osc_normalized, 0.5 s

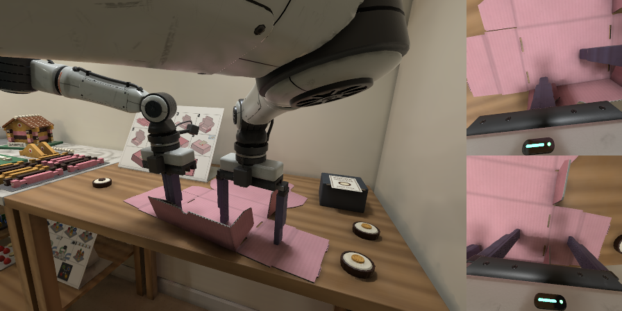R 605 -168 16, 9 0 -100, 1 -100 0, 128. L 546 7 21, 11 -6 -99, 2 -100 6, 0. Base. Camera 181 -379 301, 83 51 -24, 53 -84 4

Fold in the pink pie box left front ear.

[0.000, 0.000, 0.000, 0.000, 0.000, 0.000, -1.00, 0.002, 0.000, -0.007, 0.000, 0.000, 0.000, 1.00, 0.000, 0.000, 0.000]
